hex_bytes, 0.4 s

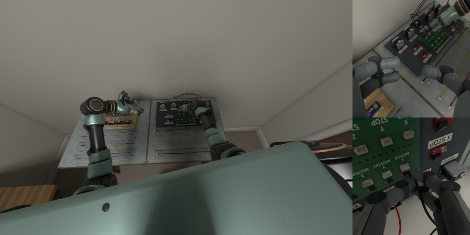R 34 753 506, -42 82 39, -89 -46 0, 0, tips 0 0 144, 12 8 148, -12 1 147. L -209 544 398, 55 67 51, 68 0 -73, 30, tips 0 24 130, 12 -23 131, -12 -23 130. Base. Camera 812, 0 86 51, 100 0 0

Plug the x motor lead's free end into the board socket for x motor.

8087E7820800800800FF6800800800800800800800800800800800800800800800C38800800800800800800800800800800800800
